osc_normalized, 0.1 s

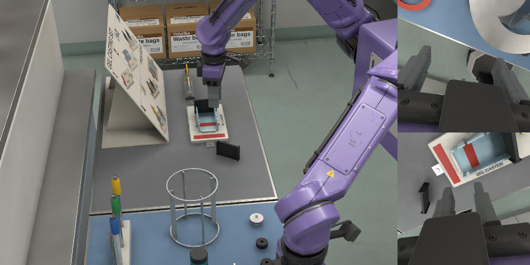R 388 -448 118, 0 -1 -100, -46 -89 1, 32. L 521 388 225, 0 0 -100, 0 -100 0, 94. Base. Camera 851 1001 1046, -23 -79 -56, -95 30 -4

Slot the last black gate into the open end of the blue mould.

[0.004, 0.146, -0.016, -0.003, -0.003, -0.103, 0.32, 0.000, 0.000, 0.000, 0.000, 0.000, 0.000, -1.00, 0.000, 0.000, 0.000]
